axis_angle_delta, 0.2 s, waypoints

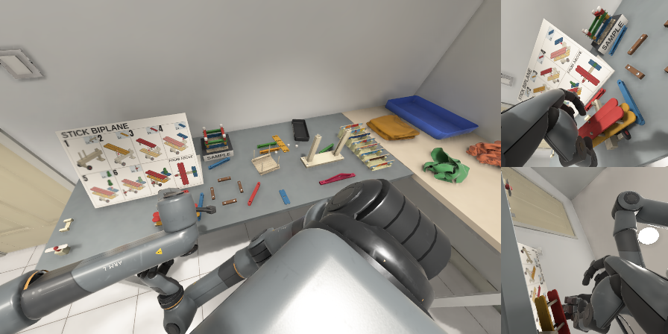R 411 66 74, 78 -58 22, 12 49 86, 15, tips 17 24 107, 26 68 109, 6 44 75, -13 40 66. L 479 -8 89, 16 34 -93, -96 25 -8, 24, tips 17 -18 108, 26 -74 109, 6 -44 75, -13 -40 67. Base. Camera 111 -49 609, 52 -41 -75, -62 -78 0

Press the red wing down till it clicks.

right gripper: 1.5; thumb: 0.0 0.0 0.0; index: 0.0 0.0 0.0; middle: 0.0 0.0 0.0; ring: 0.0 0.0 0.0
left position: 0.0 0.0 0.4; rotation: 0.16 -0.69 0.71 0.1; gripper: 2.4; thumb: 0.0 0.0 0.0; index: 0.0 0.0 0.0; middle: 0.0 0.0 -0.1; ring: 0.0 0.0 0.0
base: 0.0 0.0 0.0
